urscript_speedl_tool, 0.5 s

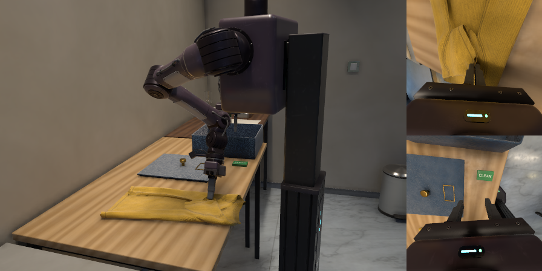R 103 361 1367, 0 100 0, 99 0 -14, 50. L 7 520 1022, -15 88 -45, 22 47 86, 2. Base. Camera 1333, -1 27 96, 100 4 0

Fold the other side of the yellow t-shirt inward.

speedl(in_tool([0.000, 0.000, 0.000, 0.00, 0.00, 0.00]), a=5) # right
rq_move(138) # right
speedl(in_tool([0.002, 0.019, -0.012, -0.41, -0.04, 0.01]), a=5) # left
rq_move(255) # left
set_base([0.000, 0.000, 0.000])
